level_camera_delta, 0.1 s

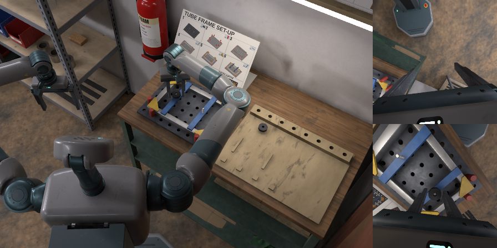R -77 1413 1137, 0 100 0, -100 0 -8, 51. L -542 1272 966, 0 100 0, -100 0 -2, 128. Base. Camera 1510, -2 82 56, 100 2 0

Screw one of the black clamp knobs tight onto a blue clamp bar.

R500500500500475499500 L500500500500500500500 B500500500
